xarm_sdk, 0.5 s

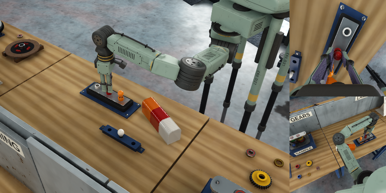R 698 -216 919, 0 0 -100, -78 -62 0, 24. Base. Camera 1209 672 1744, -47 -59 -66, -78 62 1
arm.set_servo_cartesian([698.4, -216.4, 918.8, 179.9, 0.1, -51.5])
arm.set_gripper_position(167)
base.move(0.0, 0.0, 0.0)

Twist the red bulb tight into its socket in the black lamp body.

arm.set_servo_cartesian([699.7, -216.1, 917.8, 180.3, 0.0, -85.6])
arm.set_gripper_position(154)
base.move(-0.2, 0.1, 0.0)
